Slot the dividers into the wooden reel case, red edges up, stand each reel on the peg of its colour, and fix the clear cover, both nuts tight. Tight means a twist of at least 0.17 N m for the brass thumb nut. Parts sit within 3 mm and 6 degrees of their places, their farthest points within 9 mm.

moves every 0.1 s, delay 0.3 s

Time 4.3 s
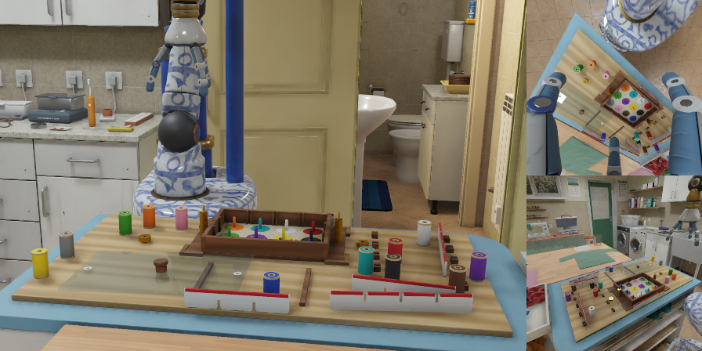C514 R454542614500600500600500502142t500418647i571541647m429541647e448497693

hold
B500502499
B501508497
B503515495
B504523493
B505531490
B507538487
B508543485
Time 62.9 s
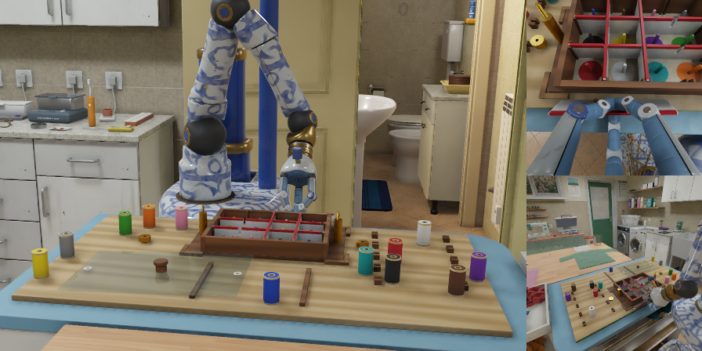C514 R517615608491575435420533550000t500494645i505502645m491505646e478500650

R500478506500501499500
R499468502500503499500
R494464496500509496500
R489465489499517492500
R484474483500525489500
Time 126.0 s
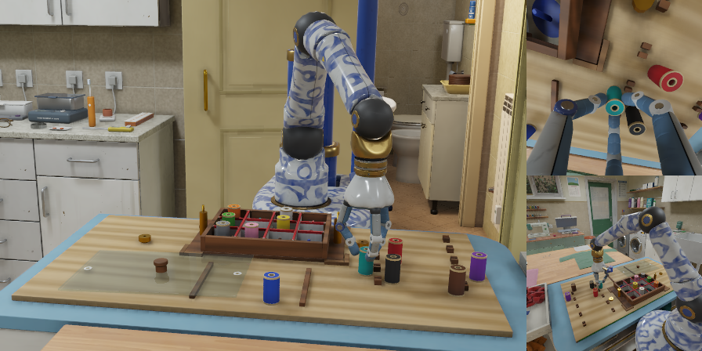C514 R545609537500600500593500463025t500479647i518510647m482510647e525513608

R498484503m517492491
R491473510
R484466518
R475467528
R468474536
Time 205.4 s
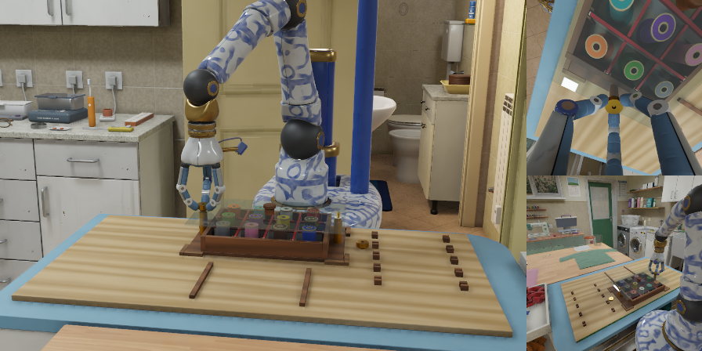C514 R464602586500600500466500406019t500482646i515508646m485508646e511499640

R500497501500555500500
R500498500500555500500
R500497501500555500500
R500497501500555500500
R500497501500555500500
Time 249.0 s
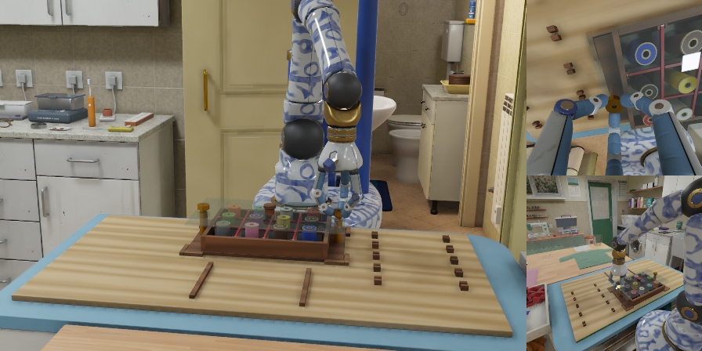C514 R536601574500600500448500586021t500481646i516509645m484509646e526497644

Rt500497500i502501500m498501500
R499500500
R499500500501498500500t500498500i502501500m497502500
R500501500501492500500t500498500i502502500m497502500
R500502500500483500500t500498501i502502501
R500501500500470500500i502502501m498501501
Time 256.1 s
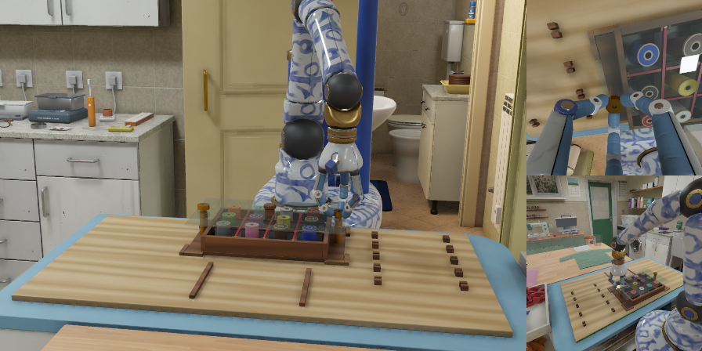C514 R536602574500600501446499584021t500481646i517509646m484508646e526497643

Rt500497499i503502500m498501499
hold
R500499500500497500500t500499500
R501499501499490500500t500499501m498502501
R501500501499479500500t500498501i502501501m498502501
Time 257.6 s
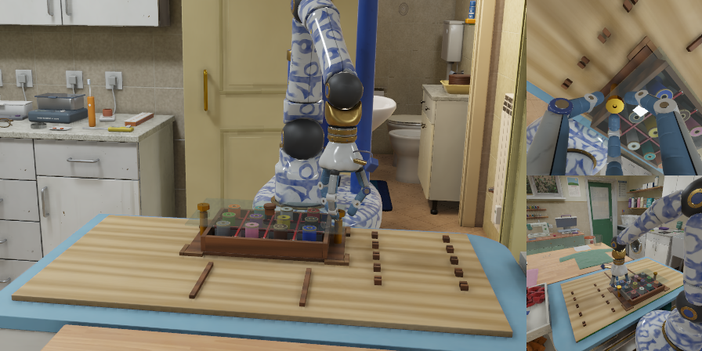C514 R536601574499600500402499483035t500474647i522513646m478513646e525497643

R500500500501443500500
R500500500501443500500
R500500500500442500500
R500500500500442500500
R500499500500442500500
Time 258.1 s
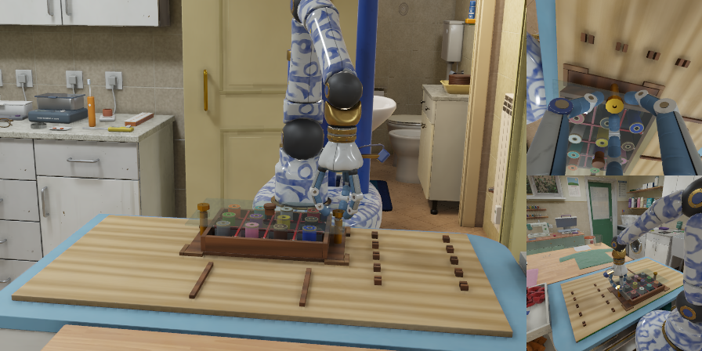C514 R536601574500600500475500403035t500474647i522513646m477513646e525497643

R500499500500443500500
R500500500500443500500
R500500500500442500500
R500500500500442500500
R500500500500443500500
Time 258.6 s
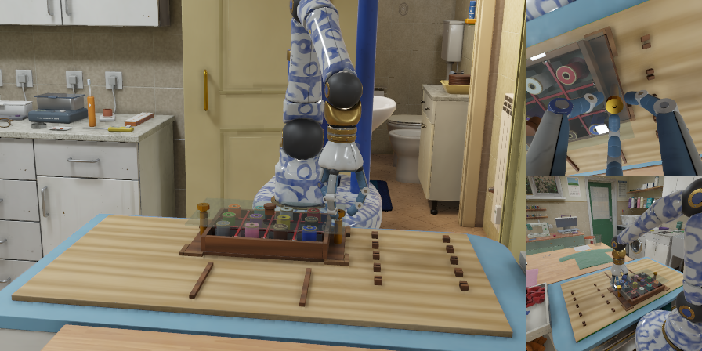C514 R536601574500600500571500430035t500474647i522513646m477513646e525497643

R500500500500443500500
R500500500500442500500
R500499500500442500500
R500499500500443500500
R500500500500443500500
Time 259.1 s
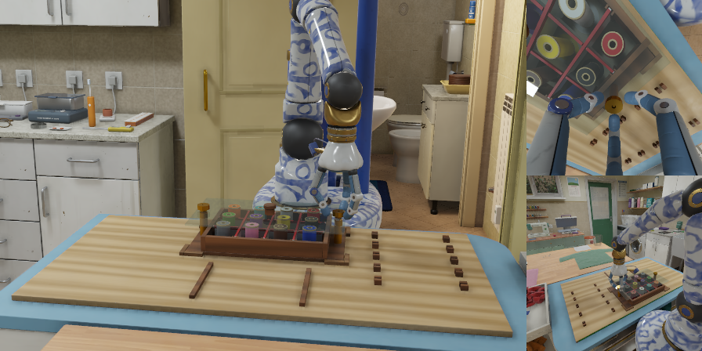C514 R536601574500600500597500526035t500474647i522513646m477513646e524497643

R500500500500447500500t500505500i496498500m504498500
R500500500500457500500t500511500i491495500m509495500
R499500500500471500500t500511500i490494500m510494500
R500500501500486500500t500502499i497498499m503498499
Rt500507495i491494494m510494494
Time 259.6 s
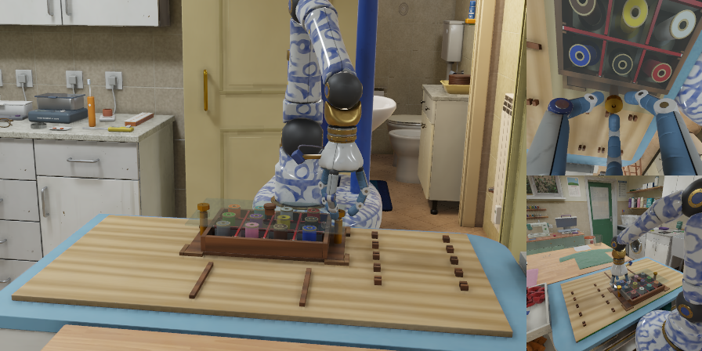C514 R536601574500600500539500592034t500475647i522513646m478513646e524497643

Rt500516490i482489487m519489487
R500499500500500500500t500521488i477486484m524487484
Rt500520489
Rt500515493i485490491m516490491
Rt500513494i486491492m514491492
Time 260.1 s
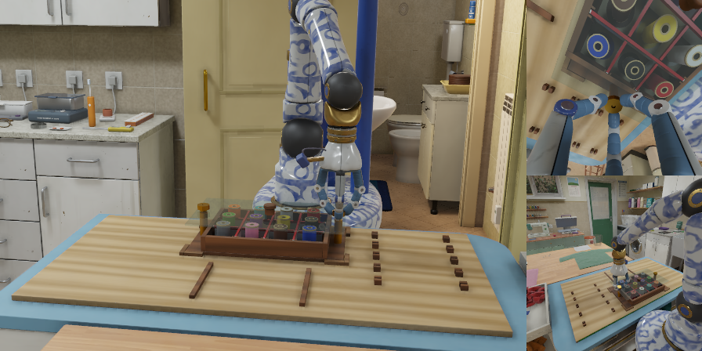C514 R536602574500600500513500599020t500481646i515509645m484509646e524497643

hold
R500497500i486490492
hold
Rt500515493i485489490m516489490
Rt500517491i482488488m518488488
Rt500519490i480486486m520487486
R500497500499501500500i479486485m521486485
R500497500499511500500
R500497500500524500500t500519490
R500497500500538500500
R500497500500549500500
R500497500500555500500
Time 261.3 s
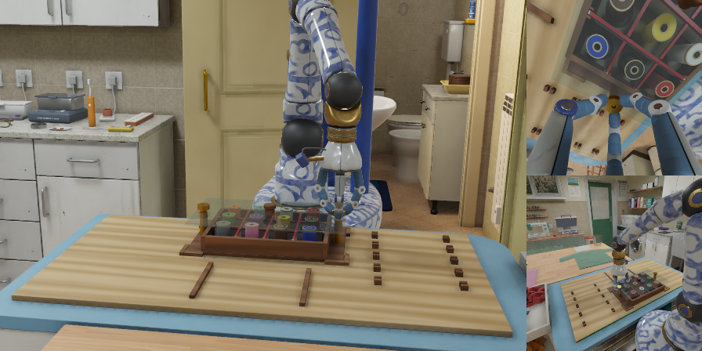C514 R536601574500600499519501598019t500482646i515509645m485509645e524497643

R499498500500556500500
R499498500500556500500
R499497501500556500500
R499497501500556500500i480485486m520485486
R499498501500555500500
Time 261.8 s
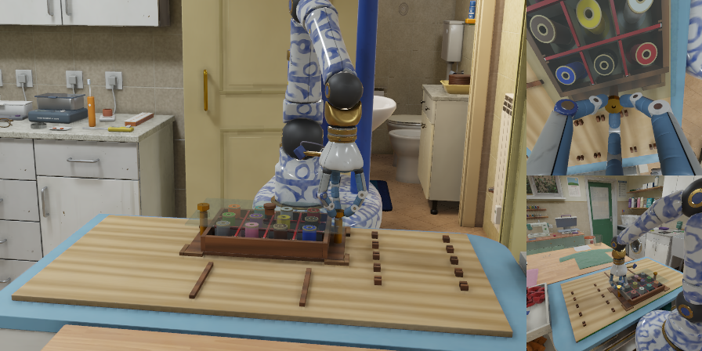C514 R536602574500600500586501551019t500482646i515509645m485509645e524497643

R499498500500556500500
R499497500500556500500
R499497501500556500500
R499497501500556500500
R500498501500556500500
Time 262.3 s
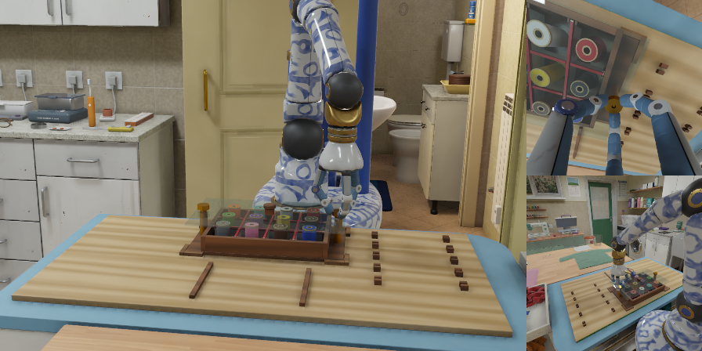C514 R536602574499600500584500445019t500482646i515509645m485509645e525497643

R500498501500556500500
R500497501500555500500
R500497501500555500500
R500497501500556500500i480485486m520484486
R500497501499556500500
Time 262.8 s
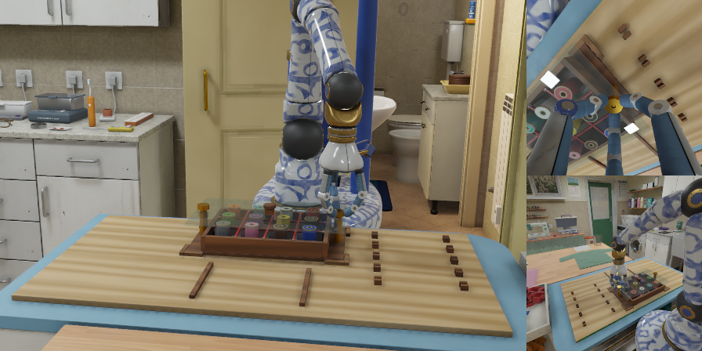C514 R536602574499600500508500400019t500482646i515509645m485509645e525497643

R500497501499556500500
R500497501500556500500
R501497500500556500500
R501497500500556500500
R501497501500556500500
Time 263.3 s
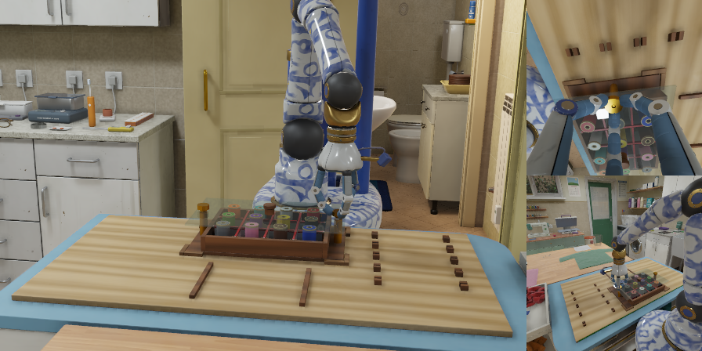C514 R536602574500600500420499440019t500482646i515509645m485509645e525497643

R501497500500555500500
R501497500500555500500
R501497500499555500500t500516492i484487489m517487489
R501497500499547500500t500506498i494495497m506495497
R500496500500536500500t500499500i500501500m499500500
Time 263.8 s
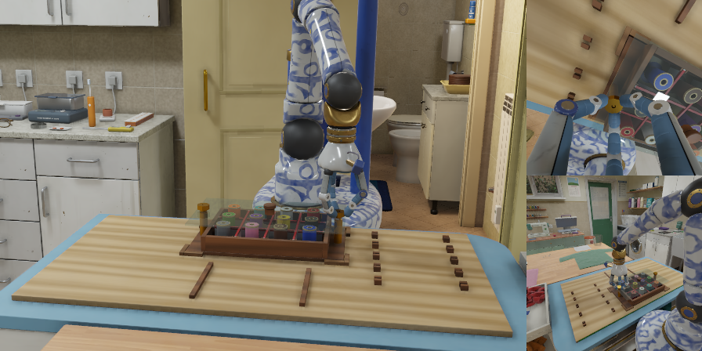C514 R536602574500600500406500535019t500482646i515509645m485509645e525497643

R500497500500521500500t500499500i501501500m499501500
Rt500499499i501501499m499501499
Rt500498499i501501499m499500499
Rt500497500i503501500m497501500
Rt500497500
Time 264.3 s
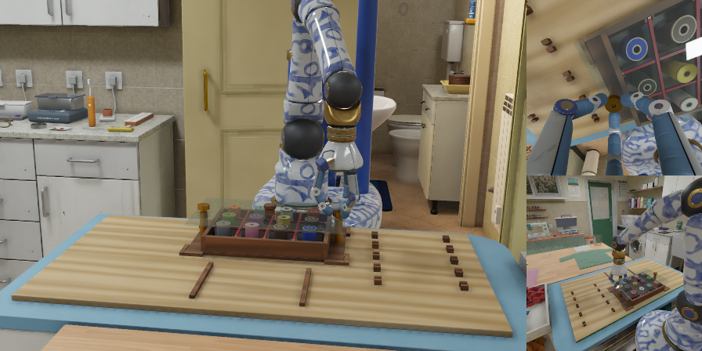C514 R536601574500600500454500589023t500480646i516510646m483510646e526497644

Ri503501500
Rt500498500i503502500m498501500
R500501500t500498501i502502501m498501501
Ri502501501
R500501500i501501501
Rm499501500
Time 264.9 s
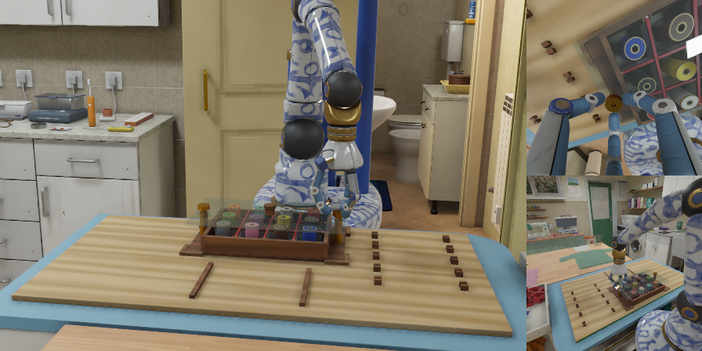C514 R536601574500600499455500589031t500476646i521512645m480512646e526497644

hold
R500500500501497500500
R500500500501490500500
R500501500500480500500
R500500500500467500500
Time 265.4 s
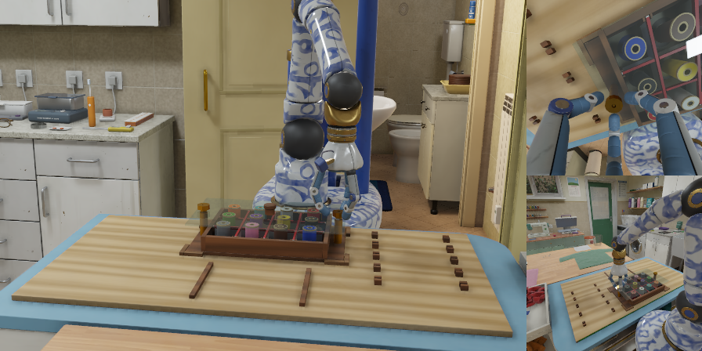C514 R536601574500600500454500589035t500474647i522513646m478513646e526497644

R500500500500456500500
R500500500500448499500
R499500500500444499500
R499499500500442500500
R500499500500442500500
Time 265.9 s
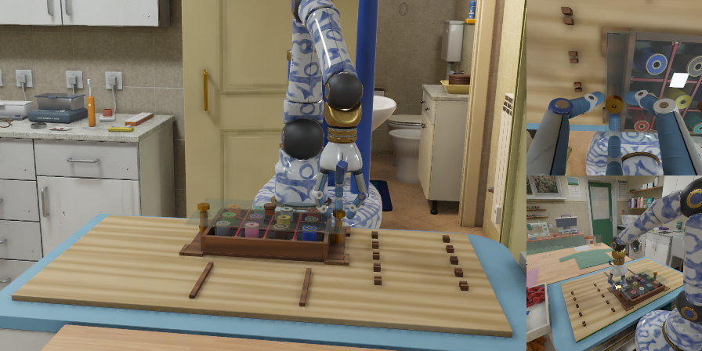C514 R536602574500600500410500543035t500474647i522513646m478513646e525497643

R500500500500443500500
R500500500500443499500
R500500500500442499500
R500500500500442500500
R500500500500442500500
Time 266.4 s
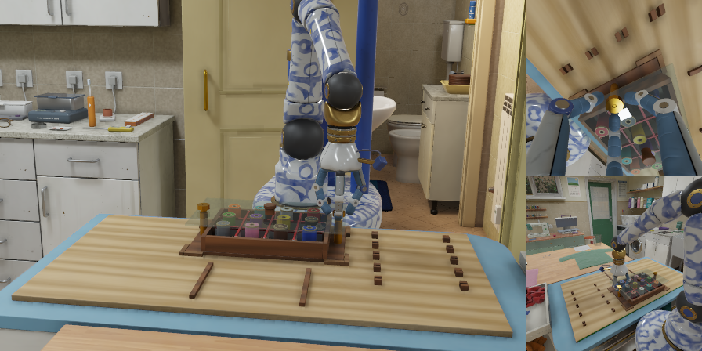C514 R536602574500600500417500444035t500474647i522513646m478513646e525497643

R500500500500442500500
R500499500500443500500
R500499500500443500500
R500500500500442499500
R500500500500442499500
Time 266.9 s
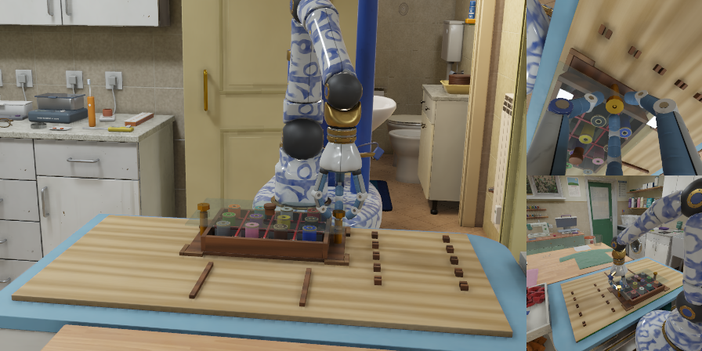C514 R536602574500600500497500400035t500474647i522513646m478513646e525497643

R500500500500443500500
R500500500500443500500
R500500500500442500500
R499499500500442500500
R500499500500442500500
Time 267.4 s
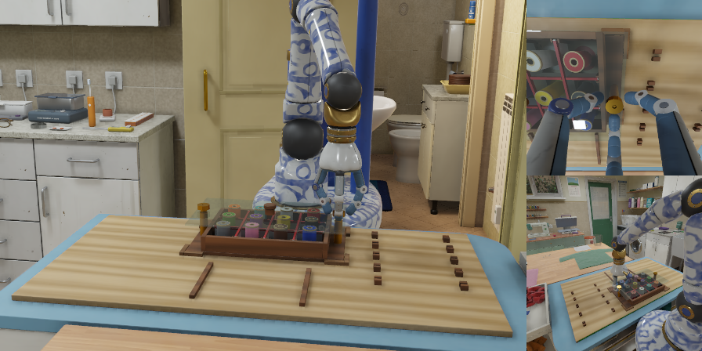C514 R536602574500600500589500455035t500474647i522513646m478513646e524497643

R500500500500442500500
R500500500500443499500
R500500501500443499500
R500500500499442500500
R500500500499447500500t500505500i496497500m504497500
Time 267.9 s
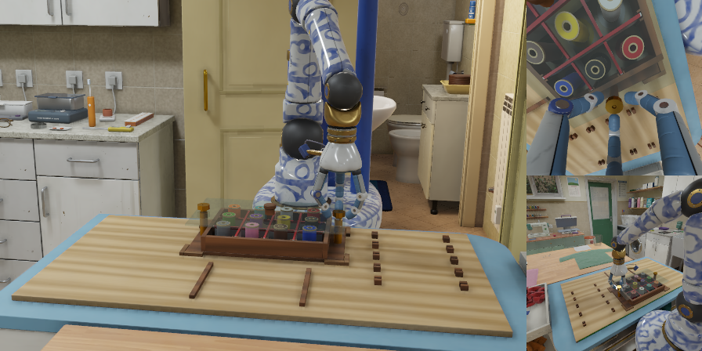C514 R536602574500600501584500555035t500474647i522513646m478513646e524497642

R500499500500457500500t500511500i491495500m509495500
R500499500500471500500t500511500i490494500m510494500
R500500500500486500500t500505498i494496497m506496497
Rt500511493i487492491m514492491
Rt500519488i478487484m523487484
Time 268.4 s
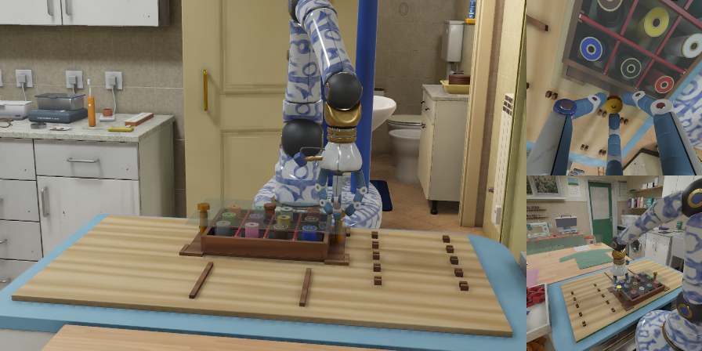C514 R536602574500600500516500599022t500481648i516510647m483510647e524497643

Rt500520488i477486484m524487484
R500499500500505500500t500519489i478486485
R500499500500517500500t500519490m522486485
R500498501500531500500
R500498501500544500500
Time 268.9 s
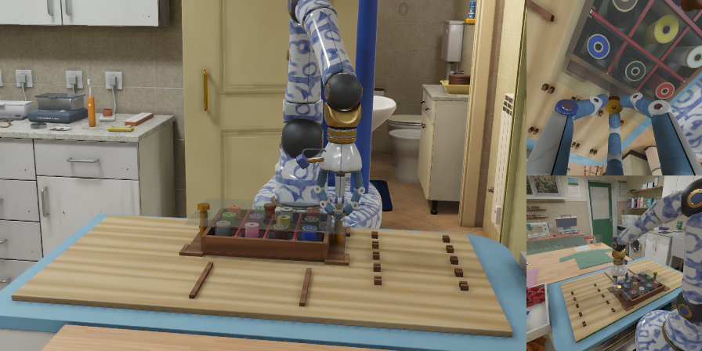C514 R536602574500600500513500599019t500482645i514509645m485510645e524497643

R500499500500553500500
R500499500500556500500
R500498500500556500500
R500498500500556500500
R499499500501556500500
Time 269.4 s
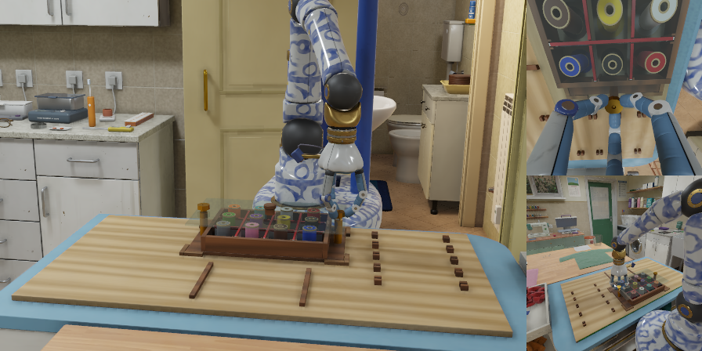C514 R536602574500600500574500567019t500482646i515509645m485510645e524497643

R499499500501556500500m521484485
R499498500500556501500
R499498501500556501500
R499499501500556500500
R499498501500556500500
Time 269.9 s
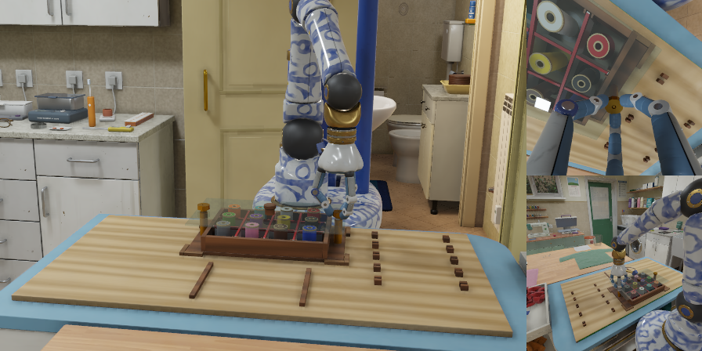C514 R536602574500600500596500473019t500482646i515509645m485510645e524497642

R500498501500556500500m518481486
R500498501500556500500i475490485m516479486
R500500501500486500500i472493484m514478486
R501500500i470495484m513481488
hold
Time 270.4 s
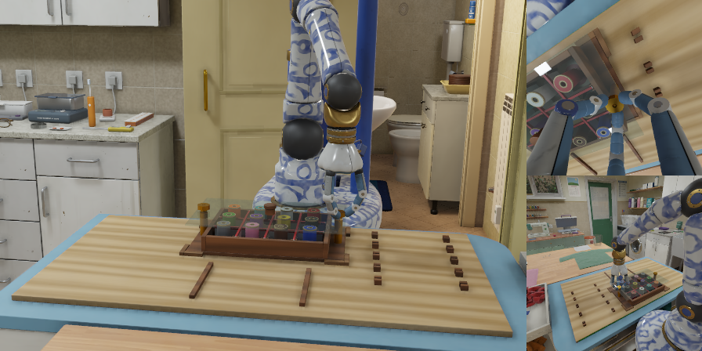C514 R536602574500600500520500402019t500482646i520503646m489511644e525497643

Ri473490484m519488487
hold
Rt500512494i482493490m514492492
R500498500t500503499i495498499m503498499
Rt500499500i501500500m499500500
Rt500498500i501501500m499500500
R500499501t500498499i501501499m499500499
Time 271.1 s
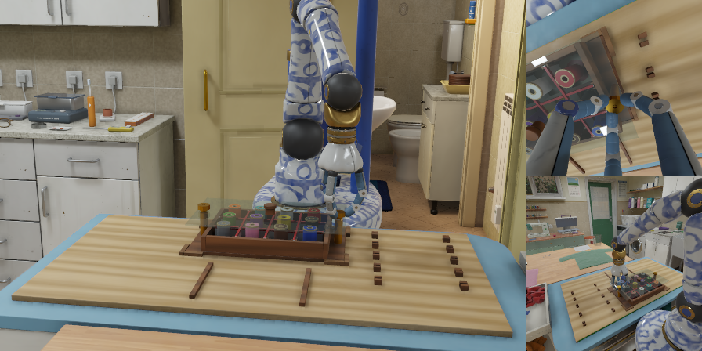C514 R536602574500600500550500413019t500483645i517508646m484506645e525497643

Rt500498499i501501499m498500499
R500500500500498500500t500495500i504503500m495503500
R500500500500492500500t500494501i504504501m495506501
R500500500500484500500i503503501
R500499500500476500500t500497501
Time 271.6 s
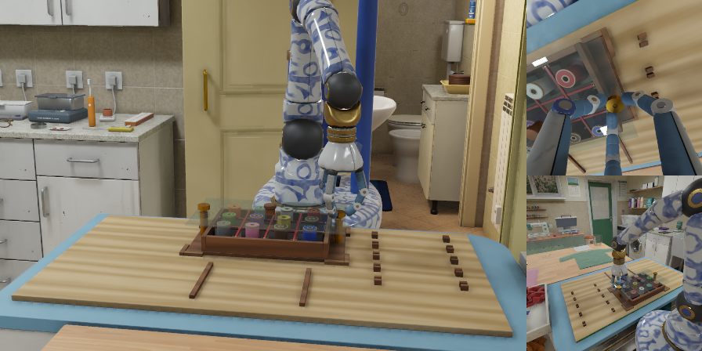C514 R536602574500600500550500414027t500479645i520510646m481507645e525497643

R500499500500472500500i501501500m499502501
R500500500500475500500
R500500500500482500500
R500500500500491500500
hold
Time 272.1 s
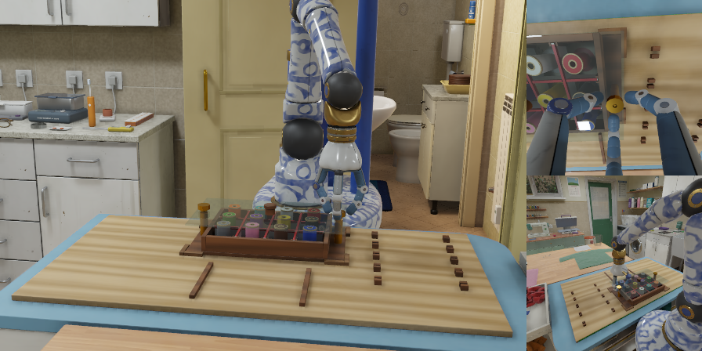C514 R536601574500600500577500437037t500474647i523513646m477513646e524497643

hold
R500500500t500504500i497498500m503498500
R500501499500500499500t500510500i492496500m508496500
Rt500512500i490494500m511494500
R500500500t500505500i495497500m506497500
Rt500505497i493496496m507496496
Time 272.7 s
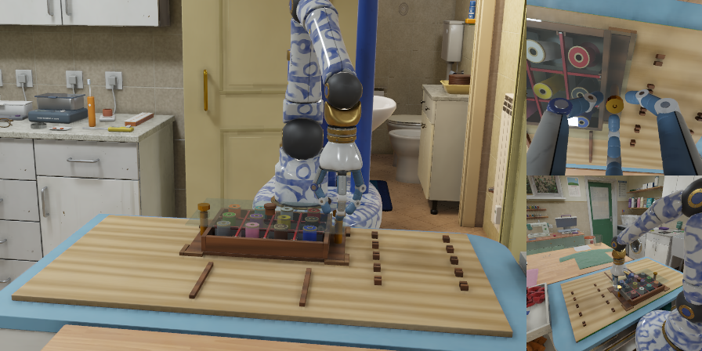C514 R536602574500600500584500446037t500474647i523513646m477513647e524497643

Rt500512492i484491490m515492490
Rt500516491i481489488m518490488
hold
Rt500514493
hold
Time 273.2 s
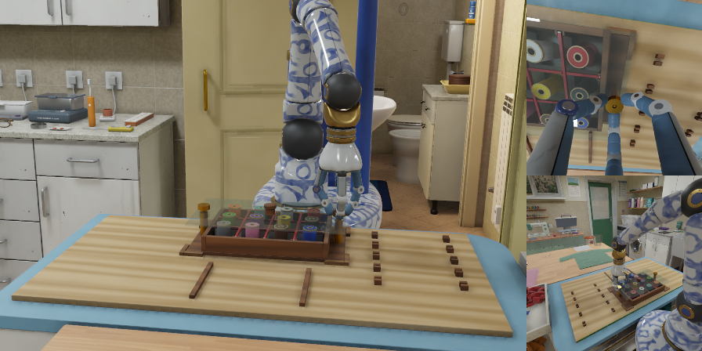C514 R536602574501600500584499446021t500481646i517509646m484509646e524497643

R500498499
hold
Rt500515492i481489488m518490489
Rt500518491i478488486m520488487
Rt500520489i476487484m523487484
Rt500521488i475486483m524486483
R500497499500505500500
R500497499500513500500
R500498499500521500500
R501497500500526500500
R501497500500522500500t500520489i473490483m522484484
R501498500500513500500i472492483m520482484
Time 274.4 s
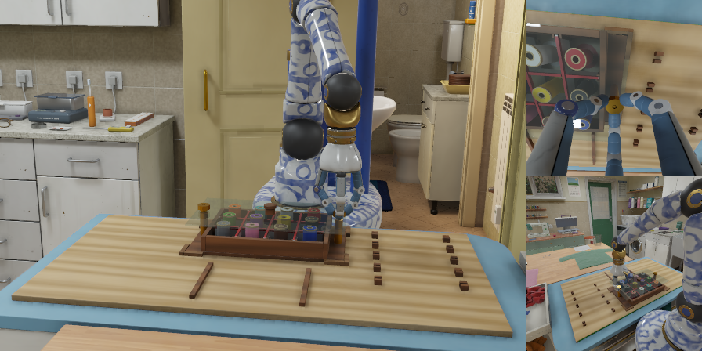C514 R536602574501600500580500440019t500483645i517507645m485509645e524498643

R501498500500506500500
R501497500500503500500i470495483m519479484
R501497500500502500500
Ri470496483m518478484
hold
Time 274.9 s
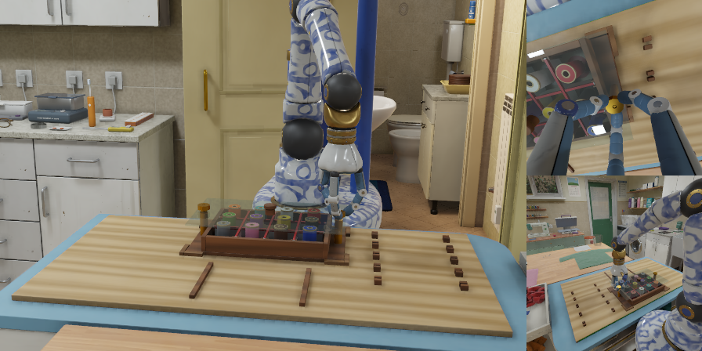C514 R536602574500600500558500419019t500483645i518504645m488512645e524498642

Ri469496482m518477483
R500500500500500500500
Rm517476483
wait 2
Rt501520489i470495482m517475483
Rt501518490i473492483m518479484
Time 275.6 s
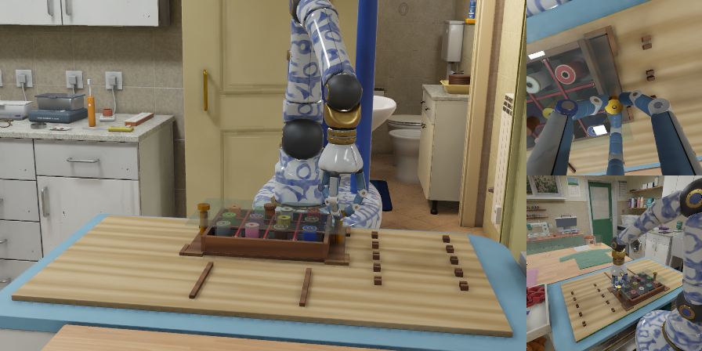C514 R536602574500600500558500418019t500483645i517507645m487511645e524498642

R500498501t500508496i488497494m508489494
R501496501t500499500i500499500m500501500
R501496502499501500500i501501500m499500500
Rt500499500i501502500m499500500
Rt500499500i501502500m499500500
Rt500497500i503502500m498501499
R500496500t500494500i504504501m494501500
R500491500m493500500
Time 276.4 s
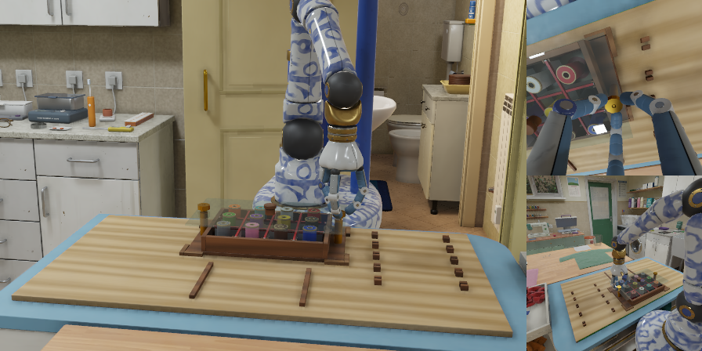C514 R537601574500600499557499418024t500480646i519508645m484513646e525497643

R499480500t500496501i503504501m494500501
R499469500
R500464500
R501465499
R500472499
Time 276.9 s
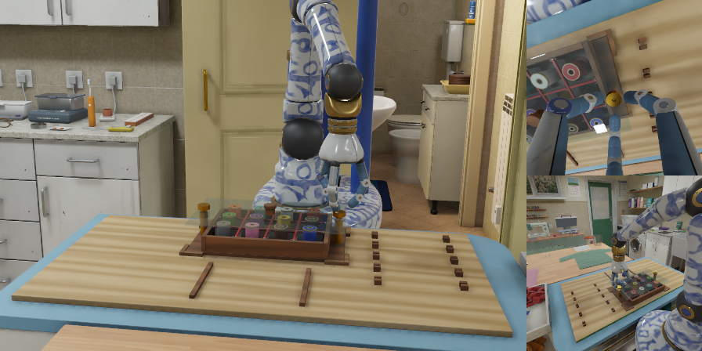C514 R536593574500600499557499418036t500474647i523512646m477514646e525497648

R500480500
R500489500
R500494500
hold
R500499500
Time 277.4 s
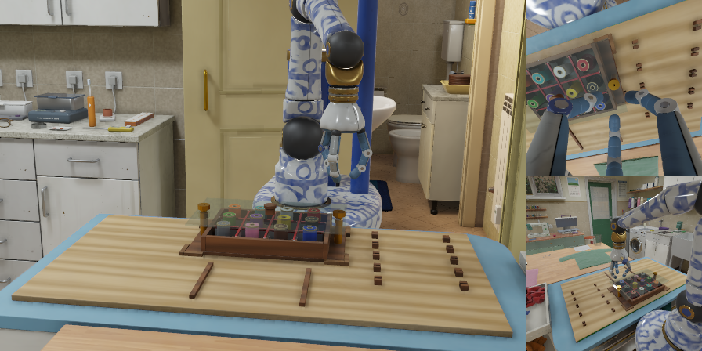C514 R537580574500600499557499418037t500473647i523513647m477514646e525496652

hold
hold
hold
hold
R500501500
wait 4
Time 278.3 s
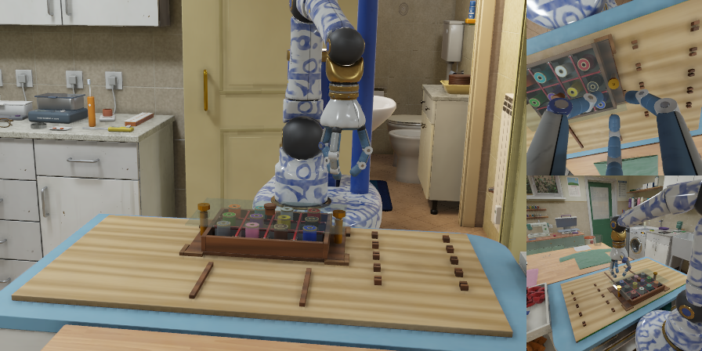C514 R537580574500600500557499418037t500473647i523513647m477514646e525496652

hold
hold
hold
hold
hold
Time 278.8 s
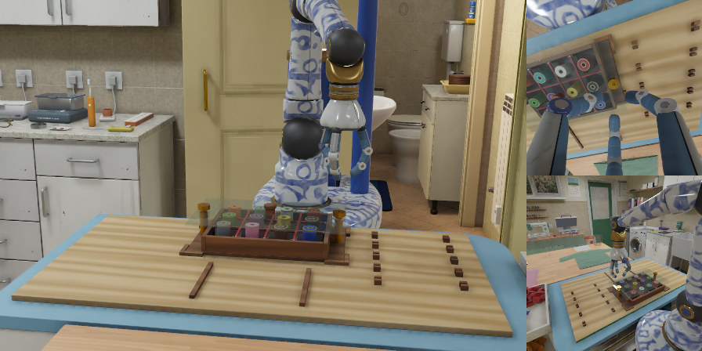C514 R537580574500600500557499418037t500473647i523513647m477514646e525496652

hold
hold
hold
hold
hold
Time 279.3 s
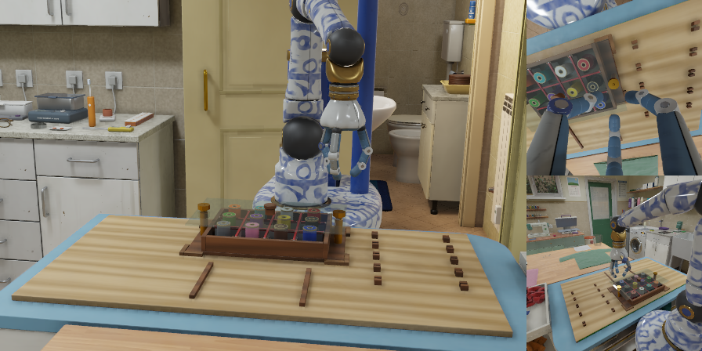C514 R537580574500600500557499418037t500473647i523513647m477514646e525496652

done
